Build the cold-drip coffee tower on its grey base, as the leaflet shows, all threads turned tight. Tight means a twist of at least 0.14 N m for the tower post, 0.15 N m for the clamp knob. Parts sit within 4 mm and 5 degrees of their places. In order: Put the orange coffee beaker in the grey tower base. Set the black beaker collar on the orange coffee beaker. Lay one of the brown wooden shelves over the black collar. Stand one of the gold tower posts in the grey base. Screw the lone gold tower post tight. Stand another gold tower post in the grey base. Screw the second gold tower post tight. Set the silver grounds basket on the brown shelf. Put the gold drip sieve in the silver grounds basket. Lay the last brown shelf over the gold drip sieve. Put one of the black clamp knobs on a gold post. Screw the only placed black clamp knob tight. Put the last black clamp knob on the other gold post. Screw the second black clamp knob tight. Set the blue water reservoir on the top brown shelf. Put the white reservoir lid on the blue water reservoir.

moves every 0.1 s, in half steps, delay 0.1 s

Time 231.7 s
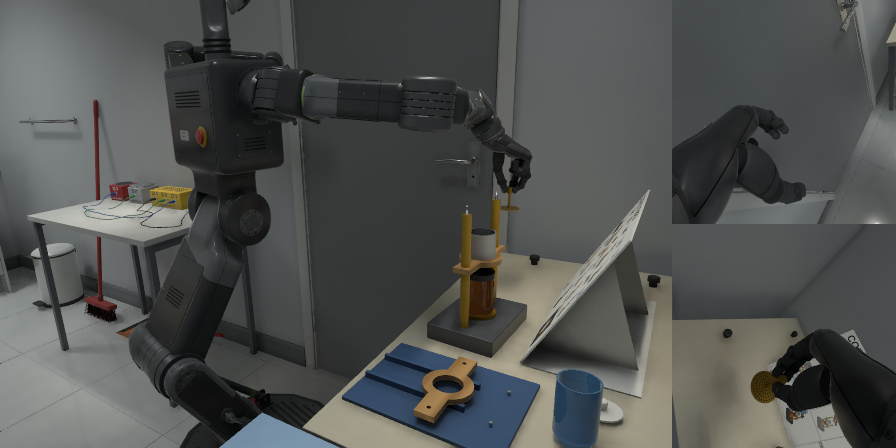C515 R602557536500600500598500519004t515537624i523555625m506557625r490543556l478542551e538504463 L471520676500600500408500461071t515496624i524411626m506410626r490460566l478461559e370464662

R441418428500490500500
R443422423500490500500
R443428418499492502500
R445434413499492502500e419482433
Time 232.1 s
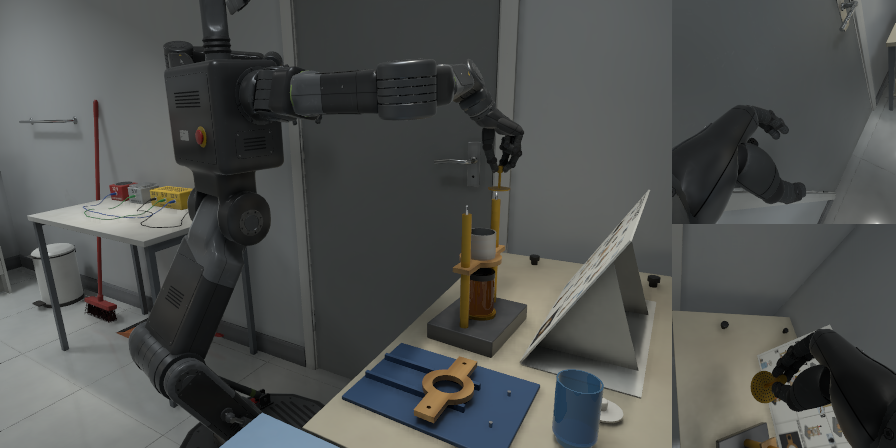C515 R591542523501600500597499524004t515537624i523555625m506557625r490543556l478542551e527497449 L471520676500600500408500461071t515496624i524411626m506410626r490460566l478461559e370464662

R444440408499492502500
R447450403501490503500
R449460397499490502500
R452482396500492500500t500512496i499494498e390498451
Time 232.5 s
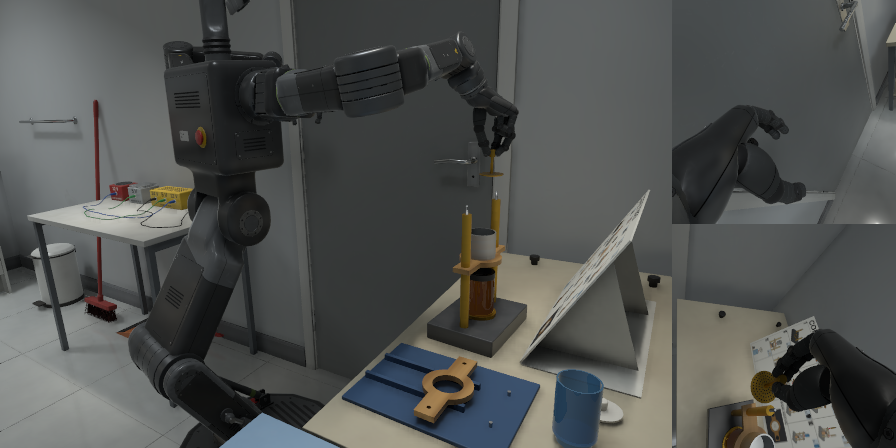C515 R581531505500600499596500529004t515537624i523555625m506557625r490543556l478542551e510494436 L471520676500600500408500461071t515496624i524411626m506410626r490460566l478461559e370464662

R453506397500492500500
R461546415500492500500
R470576436499492502500
R481594462499494502500
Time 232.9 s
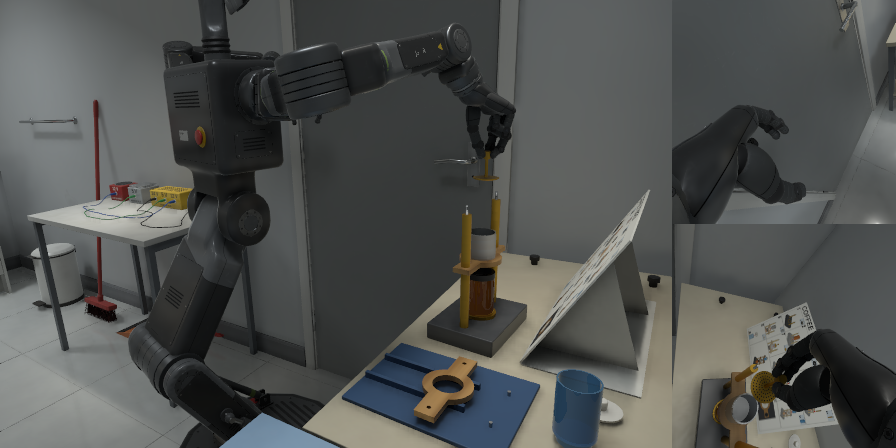C515 R572531486501600500594499535004t514537624i524555625m506557625r490543556l478542551e490494428 L471520675501600500408501461071t515496624i524411626m506410626r490460566l478461559e370464662

R492588482500496500500e476510495
R500572496500498500500
R502550501
R499526502
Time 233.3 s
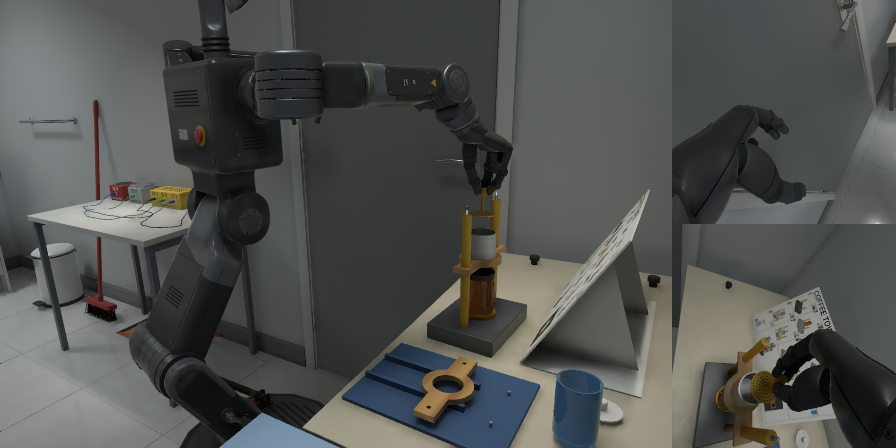C515 R570548481500600500593500538004t514537624i524555625m506557625r490543556l478542551e484495427 L471519675501600500408501461071t515496624i524411626m506410626r490460566l478461559e370463662

R499508502
hold
hold
hold
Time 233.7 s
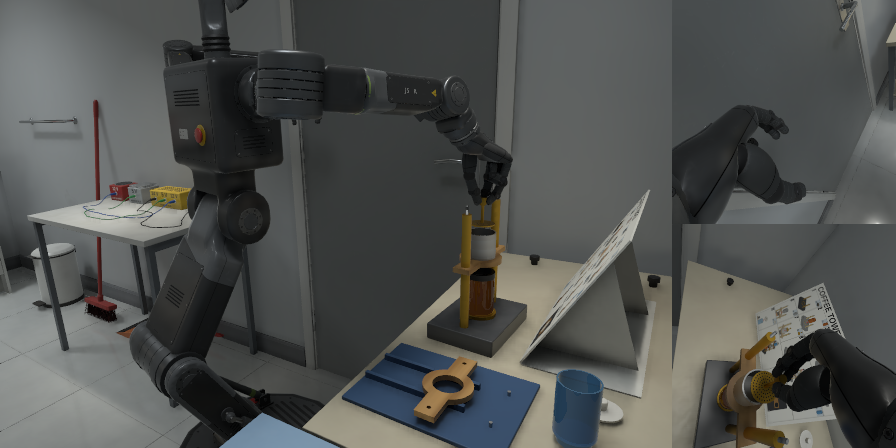C515 R570552480500600500593500538004t514537624i524555625m506557625r490543556l478542551e484495427 L471520675500600500408500461071t515496624i524411626m506410626r490460566l478461559e370463662

hold
hold
R502498505
R504500506
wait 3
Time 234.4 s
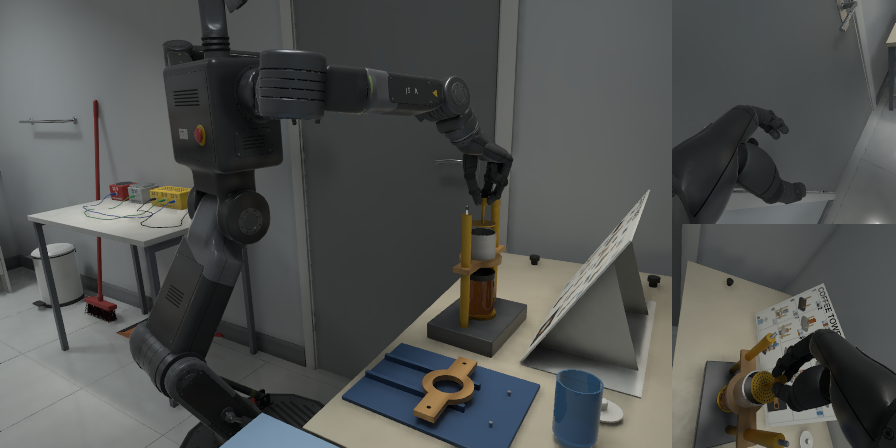C515 R570552481500600500593500538004t514537624i524555625m506557625r490543556l478542551e485495427 L471520675500600500408501461071t515496624i524411626m506410626r490460566l478461559e370463662

R498508504m500492496
R500516506
R500522506
R500518504
